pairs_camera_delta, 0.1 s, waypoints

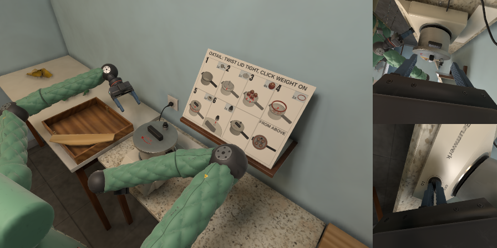R -234 263 1023, 47 19 86, -9 -96 26, 7. L -287 -94 1124, 54 84 -7, 74 -44 51, 85. Camera 1716, 1 -75 -66

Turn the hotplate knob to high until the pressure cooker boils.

R: rotation rx=-0.2 ry=-0.1 rz=-0.3 grip=-6 | L: position x=+0 y=+0 z=+0 rotation rx=+0.3 ry=-0.5 rz=-0.1
